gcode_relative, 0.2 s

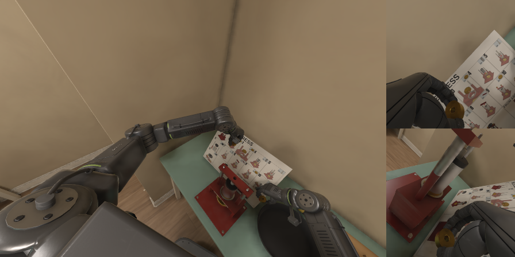R 445 -176 151, -1 0 -100, 42 91 0, 22, tips 13 20 104, 20 56 105, 5 55 105, -8 36 47, -18 35 43. L 562 22 329, -1 0 -100, -82 58 1, 23, tips 12 -21 104, 19 -56 105, 6 -56 105, -8 -36 47, -18 -35 43. Base. Camera 130 39 803, 65 29 -70, 41 -91 0

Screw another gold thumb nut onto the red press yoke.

T1 G91 G1 X0.0 Y0.0 Z0.0 A0.0 B0.0 C0.0 S8.0
T2 G91 G1 X0.0 Y-0.4 Z0.0 A0.0 B0.0 C0.0 S7.3
M100 (base) 3.8 13.2 0.0
